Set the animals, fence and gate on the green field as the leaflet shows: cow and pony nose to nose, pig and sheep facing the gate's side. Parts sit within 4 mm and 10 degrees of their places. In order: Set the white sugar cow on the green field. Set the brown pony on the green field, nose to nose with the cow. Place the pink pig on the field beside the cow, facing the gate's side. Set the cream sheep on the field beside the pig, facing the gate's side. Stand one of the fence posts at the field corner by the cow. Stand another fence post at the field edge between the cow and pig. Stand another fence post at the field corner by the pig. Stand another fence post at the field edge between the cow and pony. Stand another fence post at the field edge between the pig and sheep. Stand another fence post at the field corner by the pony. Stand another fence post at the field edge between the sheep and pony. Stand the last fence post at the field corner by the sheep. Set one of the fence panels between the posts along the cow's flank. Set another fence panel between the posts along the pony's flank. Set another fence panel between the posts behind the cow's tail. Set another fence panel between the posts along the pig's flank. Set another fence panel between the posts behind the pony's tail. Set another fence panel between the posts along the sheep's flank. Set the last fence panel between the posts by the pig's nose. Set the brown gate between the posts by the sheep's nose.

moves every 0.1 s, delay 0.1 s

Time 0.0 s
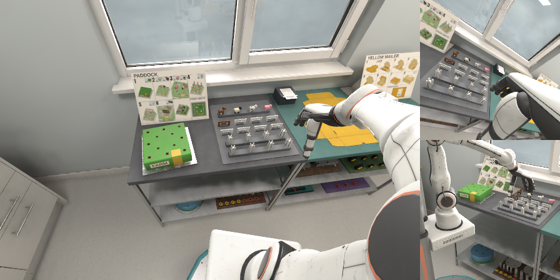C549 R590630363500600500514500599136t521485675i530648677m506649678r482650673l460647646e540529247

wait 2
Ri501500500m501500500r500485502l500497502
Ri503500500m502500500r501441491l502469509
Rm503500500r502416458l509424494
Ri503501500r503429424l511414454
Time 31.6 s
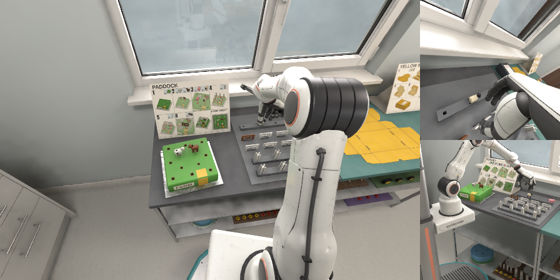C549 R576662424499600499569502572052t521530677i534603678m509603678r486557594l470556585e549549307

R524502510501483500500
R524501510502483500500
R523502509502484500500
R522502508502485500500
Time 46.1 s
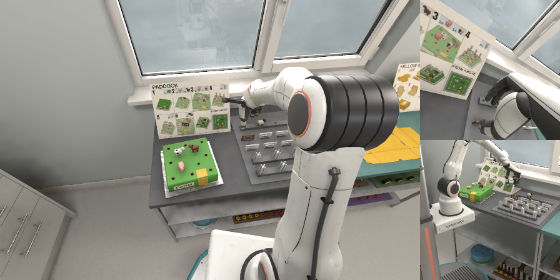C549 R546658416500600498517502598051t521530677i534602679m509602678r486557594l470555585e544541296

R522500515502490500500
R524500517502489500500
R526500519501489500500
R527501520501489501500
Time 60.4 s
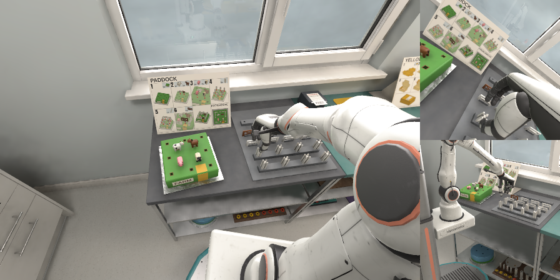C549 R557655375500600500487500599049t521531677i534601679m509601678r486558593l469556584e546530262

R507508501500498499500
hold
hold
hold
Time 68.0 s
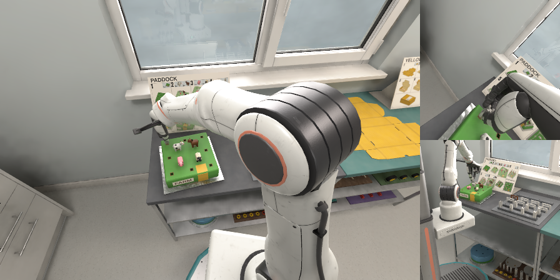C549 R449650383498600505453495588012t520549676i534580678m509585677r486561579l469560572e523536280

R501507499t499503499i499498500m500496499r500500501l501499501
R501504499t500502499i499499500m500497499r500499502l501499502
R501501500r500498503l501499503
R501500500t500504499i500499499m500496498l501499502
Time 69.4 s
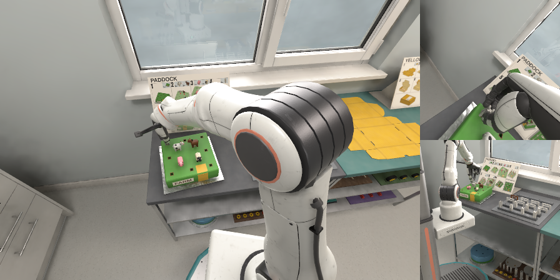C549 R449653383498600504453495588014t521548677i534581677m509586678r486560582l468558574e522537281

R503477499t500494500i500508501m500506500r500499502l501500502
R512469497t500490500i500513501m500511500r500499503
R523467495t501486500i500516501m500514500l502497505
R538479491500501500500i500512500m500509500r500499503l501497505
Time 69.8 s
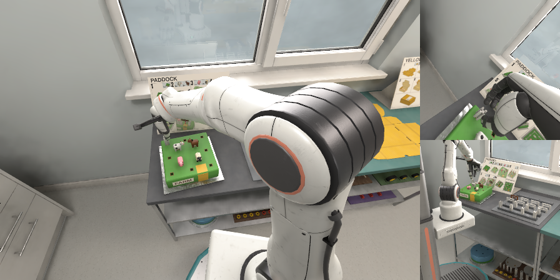C549 R454641382498600505453495588037t521537677i534595678m509597678r486559585l469557577e528534275

R548495489499503500500
R553505488499505499500r500500503l500500503
R553507488499505499500r500500503l501500503
R554508488498505499500
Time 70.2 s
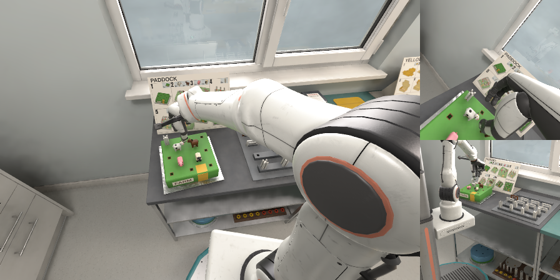C549 R472641378498600505458495591049t521531677i534601678m509601678r486559588l469555581e535531267

R554509489498505499500r500500503l501500502
R553509489499506499500r499500503l500501502
R554508488499506498500
R555508488498505498500r500499502
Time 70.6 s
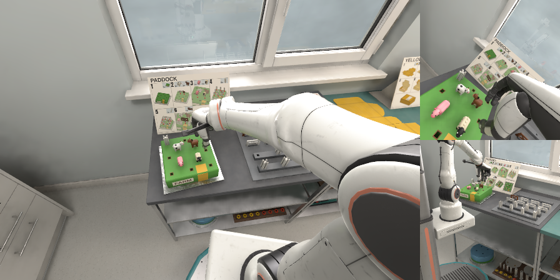C549 R498645372498600504467496594049t521531677i534601678m509601678r485559592l470555585e542529256

R555509489498505498500
R554509489498506499500
R554509488499506499500
R555509488499506498500
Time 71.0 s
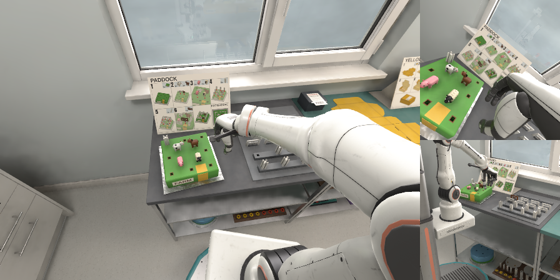C549 R518648368498600502473497596049t521531677i534601678m509601678r486558593l470556585e544529250

R555510488498505498500
R555510489498505498500
R555510488498505498500
R553511488499504498500
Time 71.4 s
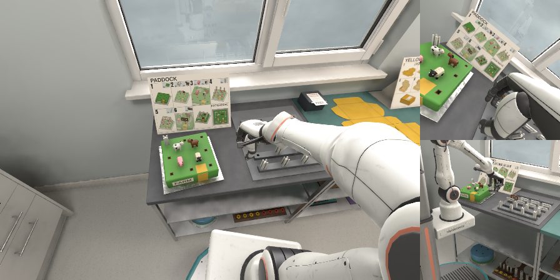C549 R541651363499600501481499598049t521531677i534601678m509601678r486558593l470556585e543529246

R550512489499503499500
R539512491499502499500
R527511493499502498500
R514508496
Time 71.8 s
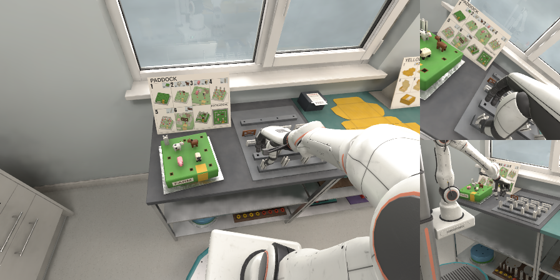C549 R560656359499600501485499599049t521531677i534601678m509601678r486558593l470556585e542529250

hold
hold
hold
hold
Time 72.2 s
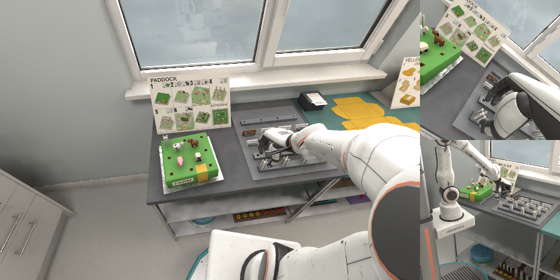C549 R561657359500600500485500599049t521531677i534601678m509601678r486558593l470556585e543529250

hold
R500501499
hold
R500500500
hold
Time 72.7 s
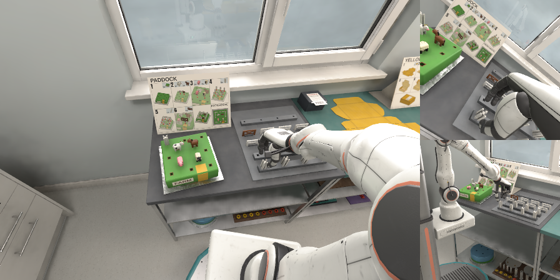C549 R561657359500600500485500599049t521531677i534601678m509601678r486558593l470556585e543529251

hold
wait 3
R500508500500499500500t500506500i500495500m500495500
R500517501
R500520500i500495500m500495500
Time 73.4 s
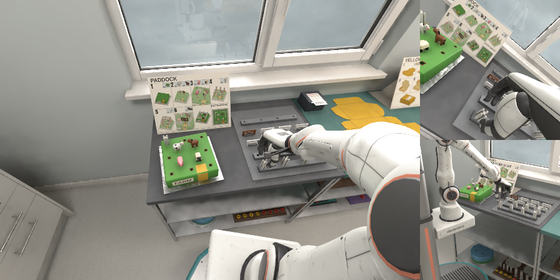C549 R561660359500600500484500599044t522534677i534599678m509599678r486558593l470556585e543529252

R500517499t500505500i500495500m500495500
R500509499500500500500t500504500i500495500m500495500
R501502500t500504500i500495500m500495500
Rt500505500i500495500m500495500
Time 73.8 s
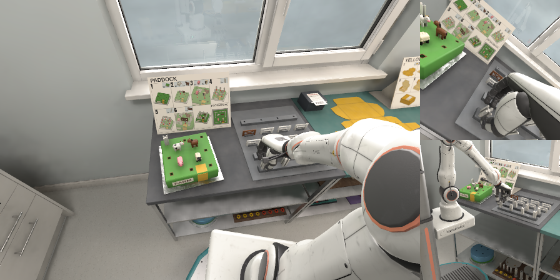C549 R561666359500600500484500599031t522540677i534592678m509592678r486558593l470556585e545529258

Ri500495500m500495500
Rt500505500i500495500m500495500
Rt499505500i500495500m500495500
Rt499505500i500494500m500495500
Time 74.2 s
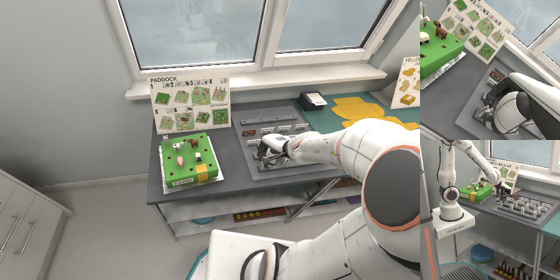C549 R561666359500600500484500599020t522545677i534586678m509586678r486558593l470556585e545529258

Rt500502500i500494500m500495500
R500499499t500503499i500499499m500499499
R500492499t501508497i499498498m500498498r500500498l500500498
R499483500t501512496i499497498m500497498r500500496l501500496
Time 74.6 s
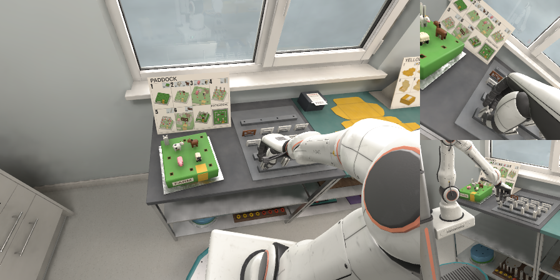C549 R561665359500600500484500599017t521546677i534583678m509584678r486558593l470556585e545529258

R497471501r500500496l501501496
R492464500i499495498m500495498r500500496l501501496
R477465500500499500500i499494498r500500496l501501496
R461472501r500501496
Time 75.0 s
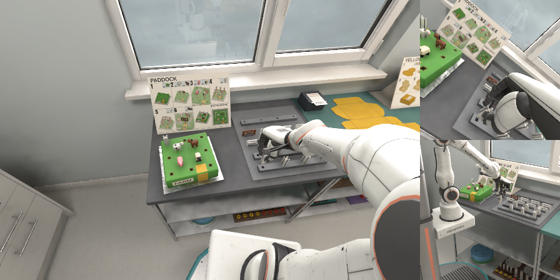C549 R556651359500600500484500599015t522548676i534584678m509584678r486558588l470557579e541530245

R453480502500498501500r500501496l500501497
R450485502500497501500r500501496l500501497
R448488502500496501500
R448488502500496501500r499501496l500501497
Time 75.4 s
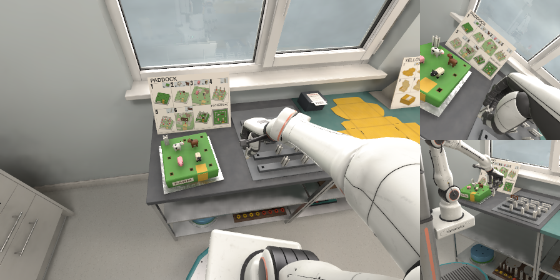C549 R538644360501600500481500598015t522548676i534584678m509584678r486558583l470558575e542530238

R448488502500497502500
R448488501500497502500
R447489501501496502500r500502499l500501499
R447489501501496502500
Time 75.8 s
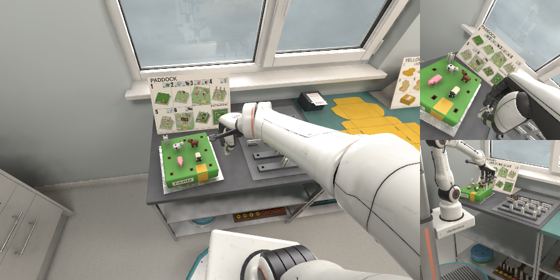C549 R515639361501600501476500597015t522548676i534584678m509584678r486559580l469559573e546530238

R448489501500497502500
R448489501500497502500
R448489501500496502500
R448489501500496502500
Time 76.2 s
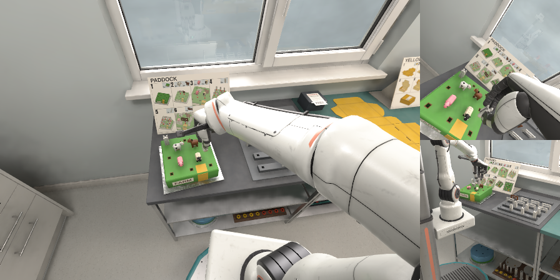C549 R492634362501600502472499596015t522548676i534584678m509584678r486561580l469560573e547530244

R448489500500496501500
R448491500500496501500
R449498501500497502500
R453508501500497502500
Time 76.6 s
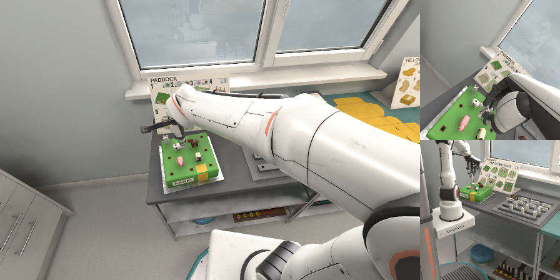C549 R466630363501600502466498594015t522548676i534584678m509584678r486561580l469560573e541529255

R464524501
R477536500500498502500
R489534500
R498524499
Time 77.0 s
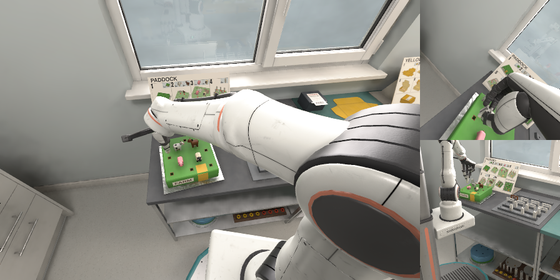C549 R455643363500600501464499593015t522548676i534584678m509584678r486561580l469560572e533531264

R502513499
hold
hold
hold
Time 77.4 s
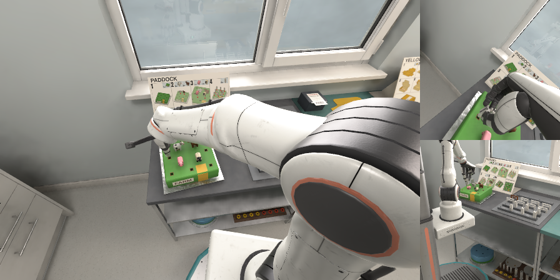C549 R455646363499600502464498593015t522548676i534584678m509584678r486561580l469560572e531531266

hold
hold
hold
R502498500
hold
R501499500
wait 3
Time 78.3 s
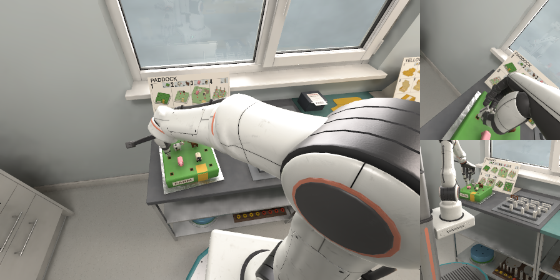C549 R455646363499600502464498593015t522548676i534584678m509584678r486561580l469560572e532531266

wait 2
R501501499501504499500
R501504499501507498500
R500505499501505498500
R501505500
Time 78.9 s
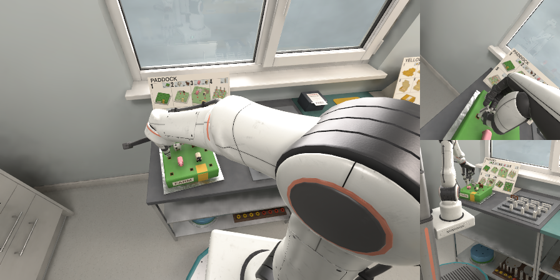C549 R455647363501600503470498595015t522548676i534584678m509584678r486561580l469560572e531531266

R501505500
R501506499
R501507499
R501508499
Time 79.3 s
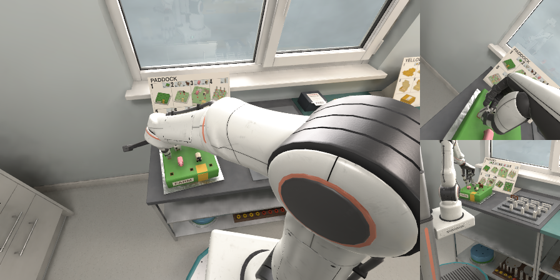C549 R455650363502600503470498595015t522548676i534584678m509584678r486561580l469560572e529532267

R501507499
R501505499
hold
R501500500
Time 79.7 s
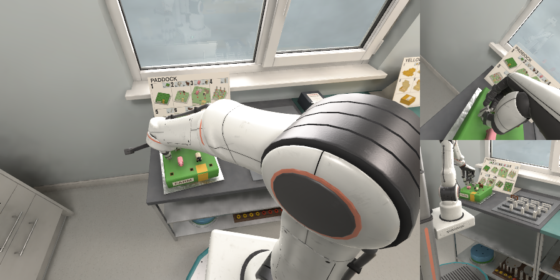C549 R455653363502600503470498595015t522548676i534584678m509584678r486561580l469560572e528532268

hold
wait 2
Rt500504499i499497499m500497499
R501498499t500501500i500499500m500499500
Rt500499500i500501500m500501500
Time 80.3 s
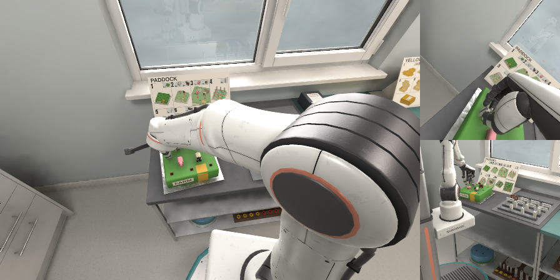C549 R455653363502600503470497595015t522547676i534584678m509584678r486561580l469560572e528532269

R501496499t500499500i500502500m500502500
R501487499t500498500i500503500m500503500
R503478500t500498500i500503500m500503500
R515475502t500492500i500509500m500509500r500499502l501497503
